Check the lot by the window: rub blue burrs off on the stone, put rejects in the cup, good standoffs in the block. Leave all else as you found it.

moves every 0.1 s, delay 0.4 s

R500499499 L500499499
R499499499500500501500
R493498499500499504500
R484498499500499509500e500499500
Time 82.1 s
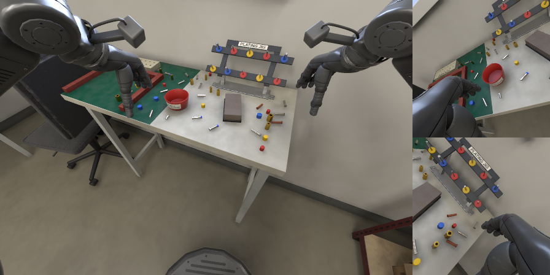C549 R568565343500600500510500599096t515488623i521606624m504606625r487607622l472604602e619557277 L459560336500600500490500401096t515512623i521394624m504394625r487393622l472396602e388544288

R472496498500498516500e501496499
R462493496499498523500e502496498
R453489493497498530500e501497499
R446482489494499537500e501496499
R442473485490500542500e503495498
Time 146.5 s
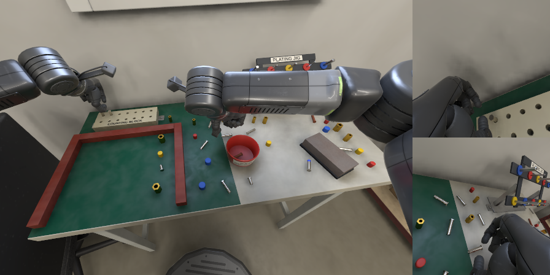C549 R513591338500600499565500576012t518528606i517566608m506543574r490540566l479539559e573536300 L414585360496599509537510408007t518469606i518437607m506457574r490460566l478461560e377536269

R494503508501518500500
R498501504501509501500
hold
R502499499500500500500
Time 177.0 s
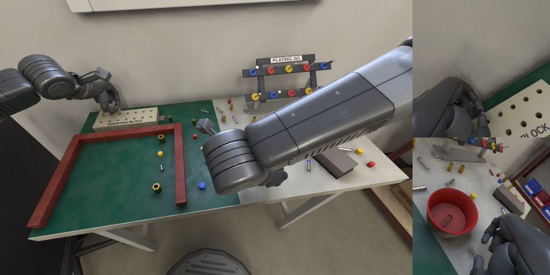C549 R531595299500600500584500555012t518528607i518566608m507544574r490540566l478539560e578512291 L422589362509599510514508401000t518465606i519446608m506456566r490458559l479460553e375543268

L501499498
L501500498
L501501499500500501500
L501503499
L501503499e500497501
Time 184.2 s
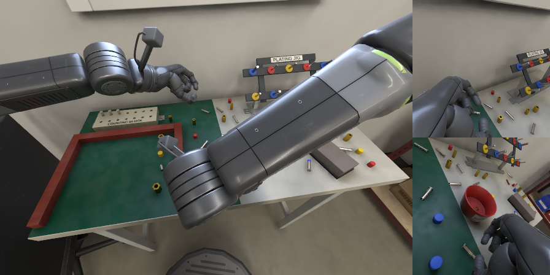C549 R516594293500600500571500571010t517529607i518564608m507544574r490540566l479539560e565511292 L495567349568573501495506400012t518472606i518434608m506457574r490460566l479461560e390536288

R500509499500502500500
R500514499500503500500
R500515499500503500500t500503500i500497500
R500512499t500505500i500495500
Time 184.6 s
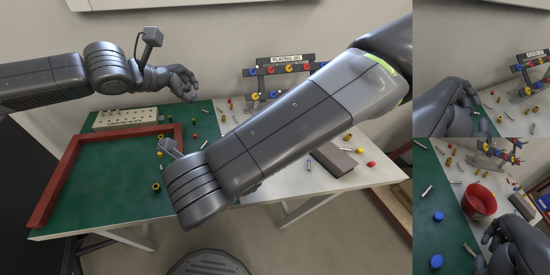C549 R516595293500600500571500571010t517529607i518564608m507544574r490540566l479539560e564511292 L495567349568573501495506400012t518472606i518434608m506457574r490460566l479461560e390536288

R500507499i500495500
Rt500503500i501495500
R501500499i501495500
R501500499t500502500i501495500
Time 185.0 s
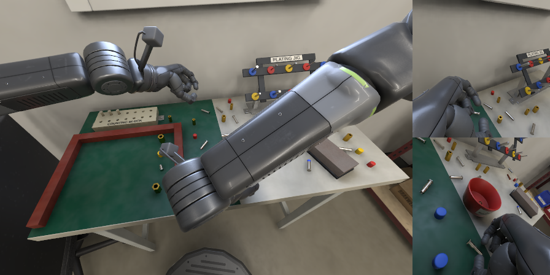C549 R515600293501600500573500568009t517530607i518564608m507544574r490540566l479539560e561514294 L495567349568573501495506400012t518472606i518434608m506457574r490460566l479461560e390536288

Rt500502500i500495500
Rt500498500i500499500
Rt500501498i500498498r500500499l500500499
Rt501504497i501496497m500500497r500500497l501500497
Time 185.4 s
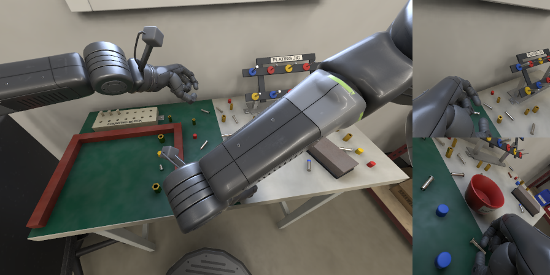C549 R515602293501600500573500568001t517535607i519557608m507544574r490540566l479539560e560516295 L495567349568573501495506400012t518472606i518434608m506457574r490460566l479461560e390536288

Rt501505497
R501497499t501505498i501495499m500500497r500500497l501501497
R501494499m500500497r500500497l501500497
R501488499i501495498m500500497r500500497l500500498
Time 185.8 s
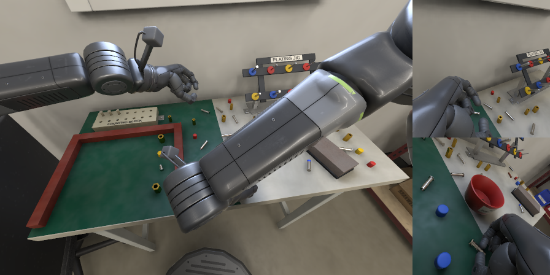C549 R515602293501600500574500568000t517534606i519555608m507544574r490540566l479539560e560516295 L495567349568573501495506400012t518472606i518434608m506457574r490460566l479461560e390536288

R501482500t501506498m500500497r500500497l500500498
R500474504502498502500i501495497m500500497r500500497l500500498
R498469511504495505500m500500497r500501497l500501498
R496469525508490509500
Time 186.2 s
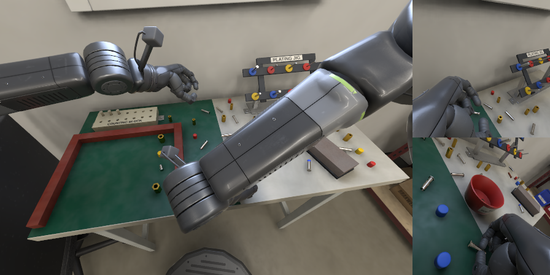C549 R515601293501600500573500568000t518536605i519553608m507544570r490540562l479540556e561515294 L495567349568573501495506400012t518472606i518434608m506457574r490460566l479461560e390536288

R493472539512485514500m500500497l500501499
R490478553516480519500r499501499l500501499e549504491
R488483562517477524500e556518492
R487486566516475527500e562533493
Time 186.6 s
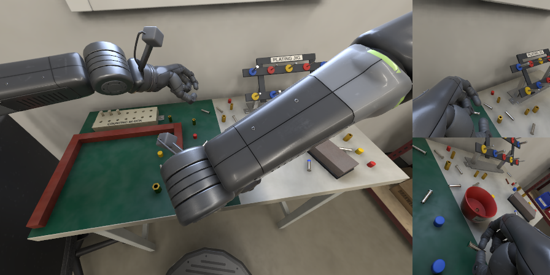C549 R515592295498600502571500570000t518537606i520553608m507544566r491540558l479540553e566510292 L495567349568573501495506400012t518472606i518434608m506457574r490460566l479461560e390536288

R488486565513475528500m500501499r500502499l500501499e557546494
R489487561511477527500e547546494 Le500501500
R491488555509480525500e532541496
R493490542506484520500e519530498
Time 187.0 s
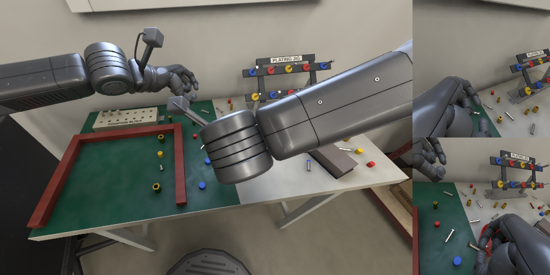C549 R509583316470594517551501586000t518537606i520553608m507544563r490541557l478541552e584512288 L495567349568573501495506400012t518472606i518434608m506457574r490460566l479461560e390536288

R495494528503489514500e508520501
R497497513502495508500e504512501
hold
R500498499
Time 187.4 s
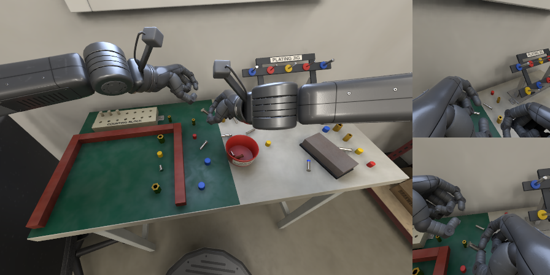C549 R502577341434574513521501598000t518537606i520553608m507545562r490543556l478542551e602528286 L494567349568573501495506400012t518472606i518434608m506457574r490460566l479461560e390536288

hold
hold
L503502498502498501500
L506504496504497501500
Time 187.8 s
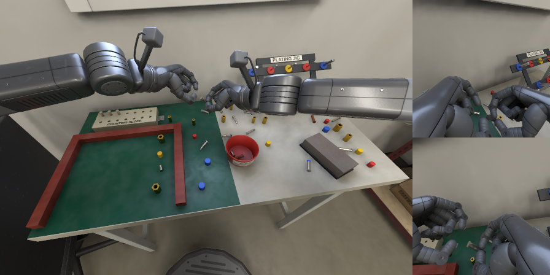C549 R500575348424565508511500599000t518537606i520553608m507545562r490543556l478542551e605533286 L494567349568573501495506400012t518472606i518434608m506457574r490460566l479461560e390536288

L509507495504497501500
L510509496503498501500t500497500i500503500
L509508498t500495500i500505500
L507506499i500505500
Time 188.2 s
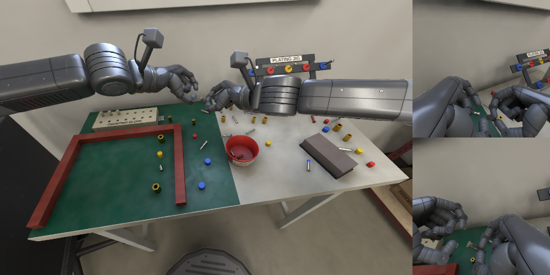C549 R500575348424564509511500599000t518537606i520553608m507545562r490543556l478542551e605534287 L494567349568573501495506400012t518472606i518434608m506457574r490460566l479461560e390536288

Li501505500
Li501505500
Lt500499500i501505500
Lt500497500i500505500
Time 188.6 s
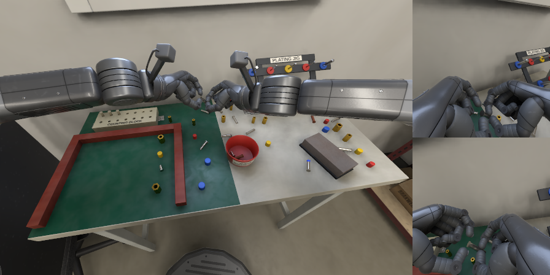C549 R500575348424564509511500599000t518537606i520553608m507545562r490543556l478542551e605534287 L498571348567574507498511401008t518470606i518437608m506457574r490460566l479461560e392538291

Lt500499500i500505500
Li500501499
Lt501497498i501503497m500500498r500500499l500500498
Rt501504499i500495497 Lt501494497i501504496m500500497r500500497l501500497
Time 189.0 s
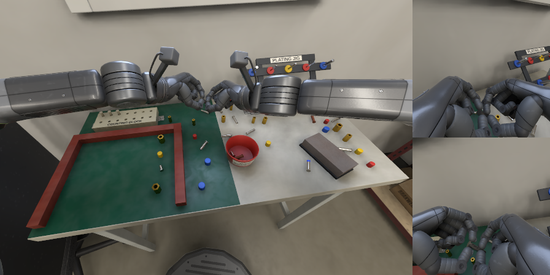C549 R500575348424564509511500599000t518537606i520553608m507545562r490543556l478542551e605534287 L499572348567574507499511401002t518467606i519443608m506457574r490460566l479461560e393539292

R500499499t500501500i500498499 Lm500500497
R500498499t500499500i500501500 L499498499t500494498i501506498m500500497r500500497l501499497
Lt500495498m500500497r500500497
Rt499498500i500502500 Lm500500497l500500498
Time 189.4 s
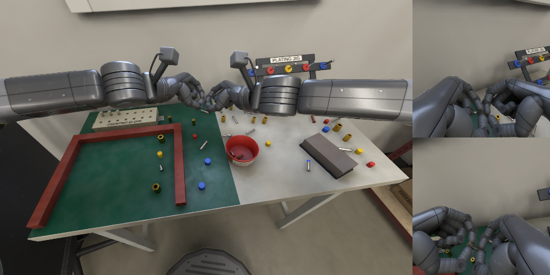C549 R500575348424564509511500599000t518537606i520553608m507545562r490543556l478542551e605534287 L499572348567574507498511401001t518466606i519444608m506457574r490460565l479461559e393539292

R500499499t500497500i500503500 Lm500500497r500499497l500500498
Rt500494500i500508500m500499502r500499501l500499501 L500498498m500500497l500499498
R503501499i499508500m500499506r500499502 L498496499
R505502498t500498500m500500507r500498506l500499504 L496494499m500500497r500499497l500499498
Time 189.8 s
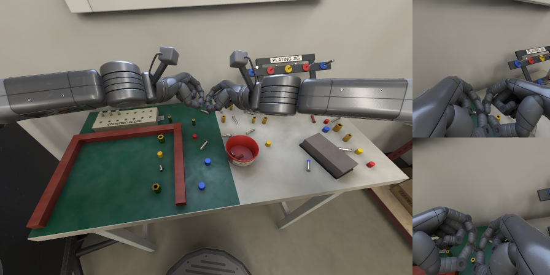C549 R500575348424564509511500599000t518535606i520554608m507545562r490543556l478542551e605533287 L498572349567574507499511401000t517465606i519446607m506457570r490460561l479460556e392539291

R507501498i498502500m500500506r500499504l501497505 L495493499
R509498497m499500505r500498504l501498506 L493494499500499501500
R516496493m499499504r500498503 L485496501500499504500m500499499r500499499l500499499e493494492
R525495489500501498500t500497500i500503500m500500503r500499503 L475499504500498507500e491493489
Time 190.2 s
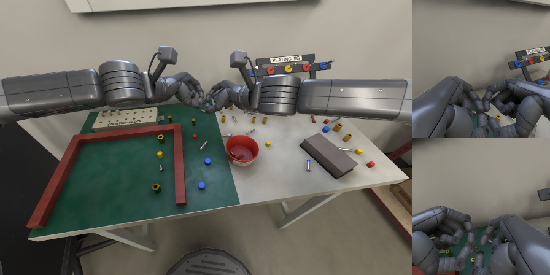C549 R500575348424564509511500599008t517530606i519561608m507544565r490542557l478541552e605534287 L498572348567574507498511401000t517465606i519446608m506457566r490459559l478459553e392538291

R536496485499505495500t500496500i500504499m500500502l500500502 L462504507500497511500e487496485
R546499482498510492500r500500502 L452510509500496515500e484498483
R556505482497515488500i500502500r500501501e523488470 L445514511500495517500e485500483
R561511483496519484500r500501501e519488472 L443517512500494519500e487500484
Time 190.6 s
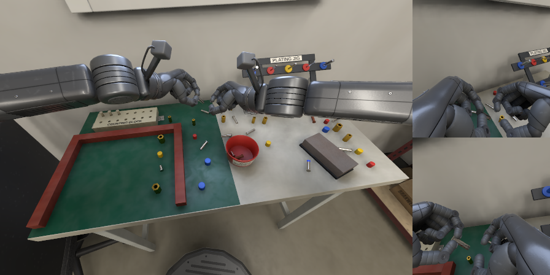C549 R504576347424564509511500599008t518530606i518564608m506544572r490539563l479539558e608534284 L494570349565576508499511401000t517465606i519446608m506456564r490458556l478459551e390537289

R563514485494522482500r500501501e515489476 L442518512499494519500e489500487
R564516487492523482500e512490480 L442518512498494520500
R564515493490522483500e506491486 L442517513498494519500
R562515501489522484500e501493494 L443516512498494519500
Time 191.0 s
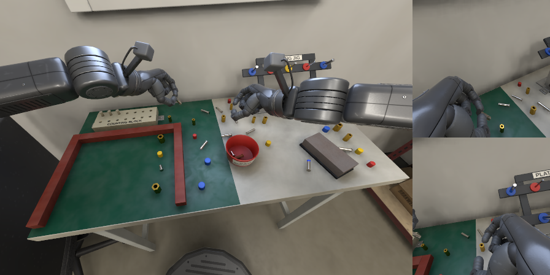C549 R522576342433572516524500597014t518527606i518567607m506544574r490539565l478539560e618530273 L475574352549586511502511401000t517465606i519446608m506456563r490457556l478458551e384536281

R560515512488522485500e495495504 L448516511498495518500
R559515523487522485500e489494513 L454514510498495516500
R558514529486522486500e484495520 L467509507498496511500
R557515531486522487500e480498525 L478506504498497507500
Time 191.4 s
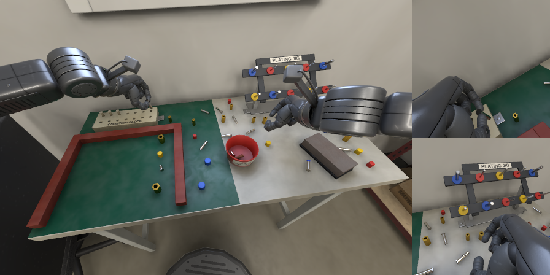C549 R549583338458587525552500585014t518527606i518568608m506544574r490540566l478539560e624527265 L450582358524596511508510401000t517465606i519446608m506456563r490457556l478458551e380536276

R553513530487521489500e477501528 L490502502499499504500
R547512527488518491500e477505528 L497500500
R535508521491513494500e481505522
R523506513493509496500 L501498498
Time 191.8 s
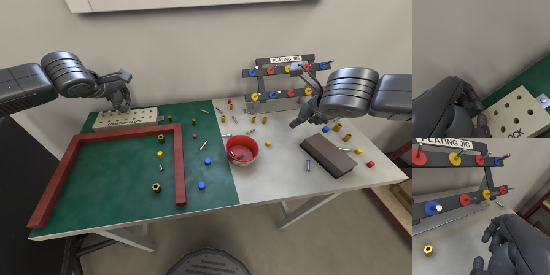C549 R574590345483597518575501566014t518526606i518568608m506544574r490540566l478539560e621525268 L431588362502600509513508401000t517465606i519446608m506456563r490457556l478458551e379537274

R512501506
hold
hold
hold
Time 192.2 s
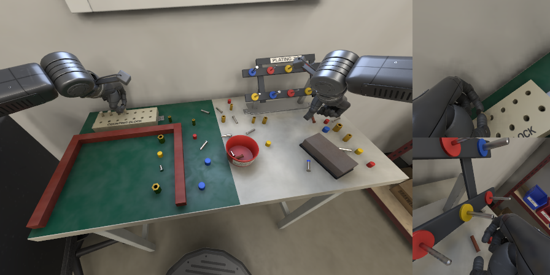C549 R593595356498600503589501545014t518526606i518568608m506544574r490540566l478539560e612526277 L428589362499600507513507401000t517465606i519446608m506456563r490457556l478458551e379537274

hold
R500504500500501500500 L501500500502500500500
R500509500 L501502500504500499500
R500513500500501500500 L501507499504500499500
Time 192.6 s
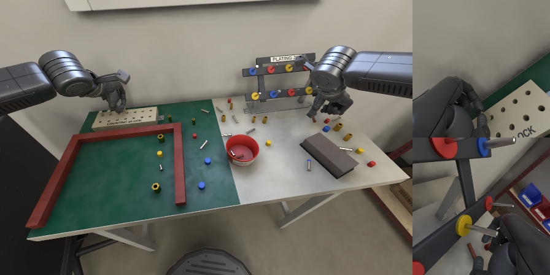C549 R596595357500600500591500542014t518526606i518568608m506544574r490540566l478539560e611526279 L428589362499600508513508401000t517465606i519446608m506456563r490457556l478458551e379537274

R501514500500501500500t500502500i500497500 L501510498t501496498i500504498
R501512500t500505500i500495500 L501511499501500500500t500499499i500501499
R500508500i500495500 L500508499t500501500i500499500
Ri500495500 L500504499t500501500
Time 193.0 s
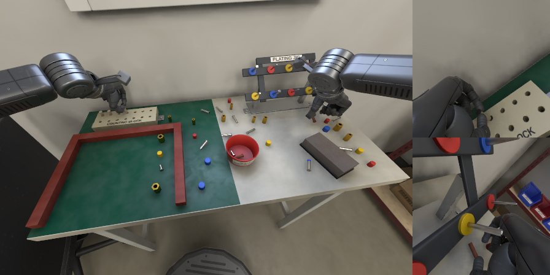C549 R596597358500600500591500541014t518526606i518568608m506544574r490540566l478539560e610527280 L428589362499599510514510401000t517465606i519446608m506456563r490457556l478458551e378538273

Ri501495500 Lt500502500i500498500
Rt500501500i501495500 Lt500503500i500498500
Rt500502500i501495500 Lt500505501i500494500m500500502r500501501l500501501
Rt500503500i500495500 L501497499t500504500i499494500m500501506r500503503l500500503
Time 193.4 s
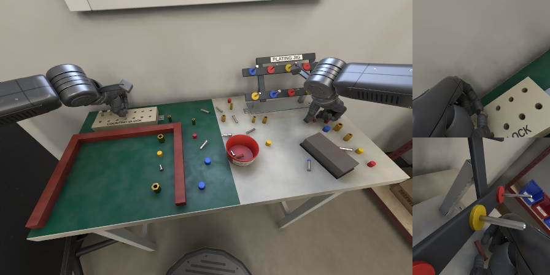C549 R596602358500600499592500540010t518529606i518564608m506544574r490540566l478539560e610530281 L428593362500599512514512402000t517465606i519445608m506456563r490457556l478458551e378540273

Rt500504500 L501494499t500501500m500500506r500502506l500501504
Rt500501500 L500488499t500498500m500500506l501503504
Rt500501499i500499499l501500499 L500483499m500500505r500500503l501502504
Rt501503498i501497498m500500497r500500497l501500498 L500479499m500500502r500500502l501501504
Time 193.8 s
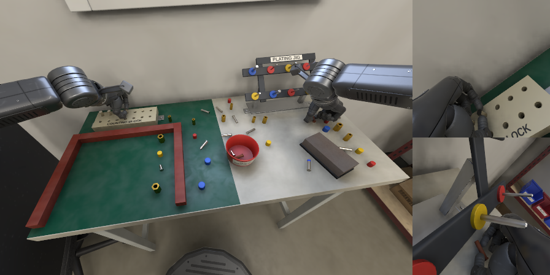C549 R596602358500600500592500540004t518532606i519558607m506544574r490540566l478539560e610530281 L428594362500599512514512402005t517469606i519442608m506456564r490458556l478458551e378540273

Rt501504497i501495497l501500497 L501478499m500500502r500500502
Ri501496498m500500497r500500497 L501482499m500500502r500500502
Rt500504499i500496499m500500497r500500497l501500497 L500488499r500500502l500500501
R501497499t500504499m500500497r500500497 L500497499r500500502
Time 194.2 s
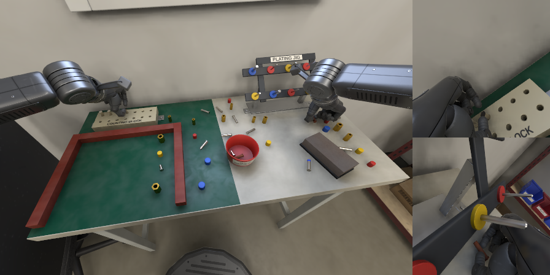C549 R596602358500600500592500540001t518534606i519556608m506544574r490540566l479539560e610530281 L428590362500599512514512402007t517469606i518437608m506456572r490460562l478461556e378539273

R501495499m500500497r500500497l500500498 L500503499
R499492497t501505498i501495498m500500497r500500497l500500498
R496488494m500500497l500500498
R490484488501498500500m500500497r500501498l500501498 L501499499
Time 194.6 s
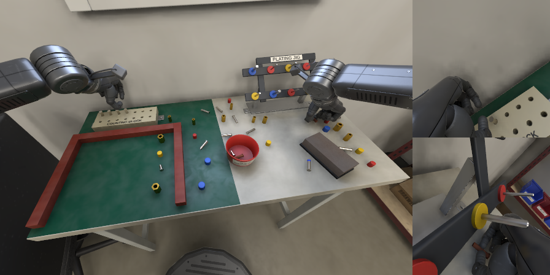C549 R596602358500600500592500540000t518536605i519554606m506544570r490540562l479539556e610530281 L428584362500599512513512402007t517468606i518437608m506457574r490460565l479461559e378538273

R482482483501495500500m500500497
R470480477500491500500e502484491
R460477474500486500500m500501499r499501499l500501499e501481490
R452475474500481500500e498481492
